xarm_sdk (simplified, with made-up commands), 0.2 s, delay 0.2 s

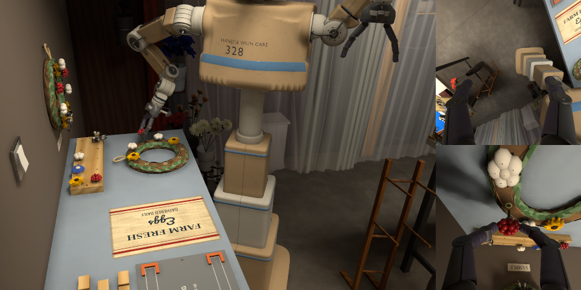R 13 -501 947, 28 -41 -87, 83 56 0, 35, tips 0 -26 145, 0 26 146. L 272 385 1443, 0 0 -100, 0 -100 0, 126, tips 0 75 146, 0 -74 147. Base. Camera 1487 226 1719, -86 -21 -46, -25 97 3
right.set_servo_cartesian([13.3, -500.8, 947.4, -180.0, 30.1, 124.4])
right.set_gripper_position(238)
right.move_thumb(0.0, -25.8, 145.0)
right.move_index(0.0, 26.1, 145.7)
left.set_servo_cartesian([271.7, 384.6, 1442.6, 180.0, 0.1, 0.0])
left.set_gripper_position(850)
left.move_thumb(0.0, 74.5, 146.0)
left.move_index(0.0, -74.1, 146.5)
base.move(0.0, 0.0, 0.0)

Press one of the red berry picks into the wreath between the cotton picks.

right.set_servo_cartesian([14.0, -501.2, 945.8, -180.1, 30.0, 124.4])
right.set_gripper_position(140)
right.move_thumb(0.0, 3.9, 132.0)
right.move_index(0.0, -16.9, 123.7)
left.set_servo_cartesian([272.4, 384.1, 1442.6, 180.0, 0.1, 0.0])
